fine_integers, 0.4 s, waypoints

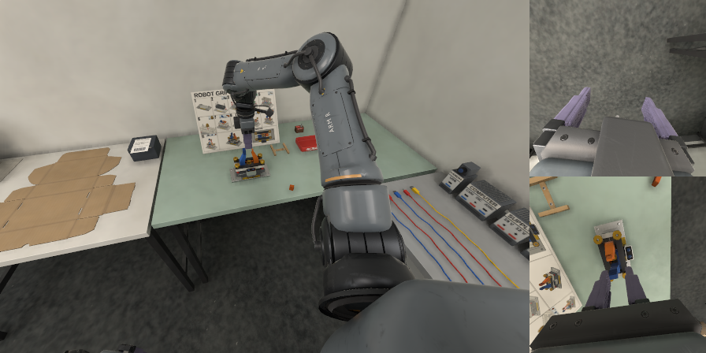R 310 -753 977, 0 0 -100, -30 95 0, 28. L 489 -49 775, 0 0 -100, 0 -100 0, 94. Base. Head -84 44. Camera 169 -82 1445, 8 -72 -69, -99 -10 0
30969,-75290,97749,-4819,31001,-53,2826,48885,-4929,77523,31406,4,15,9400,0,0,0,-14663,7664

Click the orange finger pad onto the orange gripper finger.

17235,-70084,91436,1013,31390,-12,2826,48750,-4908,77465,31416,3,5,9400,-5,-3,-1,-14659,7665
